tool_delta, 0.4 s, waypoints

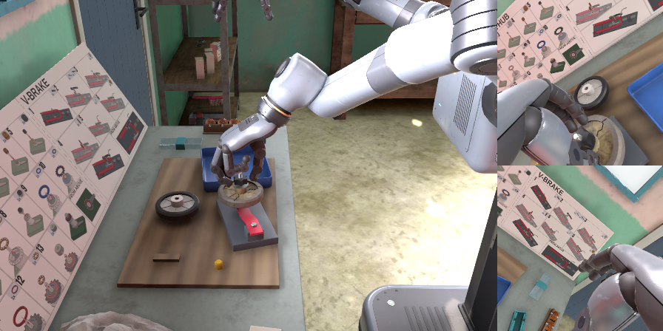R -15 249 1145, 0 100 0, -100 0 3, 96, tips 17 -13 122, 29 106 123, 6 107 125, -18 107 121. L -23 480 806, 0 100 -1, 99 0 16, 34, tips 17 -22 124, 26 -72 125, 6 -72 125, -13 -40 66. Camera 581, -1 49 87, 100 1 0

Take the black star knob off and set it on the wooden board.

R499500500 L498500501500501582499t500500500i500500499m500500500r500499499
